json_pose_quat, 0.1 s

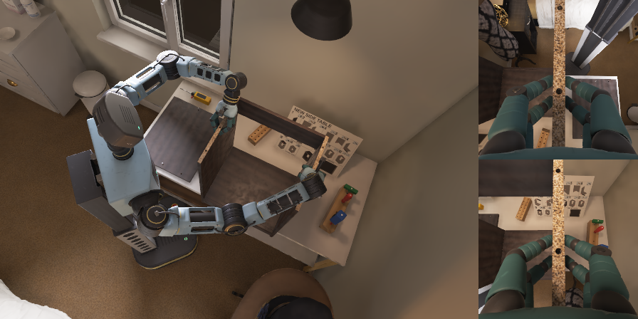R 707 -256 1293, 43 39 -81, 67 -75 0, 7, tips 19 -11 129, 19 12 130, -19 12 131, -19 -11 130. L 433 60 1294, -41 -36 -84, -67 75 1, 7, tips 18 13 129, 19 -11 131, -19 -11 130, -19 12 131. Base. Camera 172 -528 2448, 22 34 -91, 92 -38 8
{"right": {"position": [0.707, -0.256, 1.293], "rotation": [0.108, -0.890, -0.339, -0.285], "gripper": 0.007, "thumb": [0.019, -0.011, 0.129], "index": [0.019, 0.012, 0.130], "middle": [-0.019, 0.012, 0.131], "ring": [-0.019, -0.011, 0.130]}, "left": {"position": [0.433, 0.060, 1.294], "rotation": [0.269, 0.342, -0.895, 0.099], "gripper": 0.007, "thumb": [0.018, 0.013, 0.129], "index": [0.019, -0.011, 0.131], "middle": [-0.019, -0.011, 0.130], "ring": [-0.019, 0.012, 0.131]}, "base": [0.000, 0.000, 0.000]}

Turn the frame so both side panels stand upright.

{"right": {"position": [0.704, -0.256, 1.299], "rotation": [0.109, -0.890, -0.339, -0.285], "gripper": 0.000, "thumb": [0.019, 0.024, 0.103], "index": [0.019, -0.036, 0.083], "middle": [-0.019, -0.038, 0.081], "ring": [-0.019, 0.036, 0.082]}, "left": {"position": [0.432, 0.061, 1.293], "rotation": [0.267, 0.340, -0.896, 0.100], "gripper": 0.000, "thumb": [0.019, -0.023, 0.104], "index": [0.019, 0.037, 0.081], "middle": [-0.019, 0.035, 0.083], "ring": [-0.019, -0.037, 0.081]}}
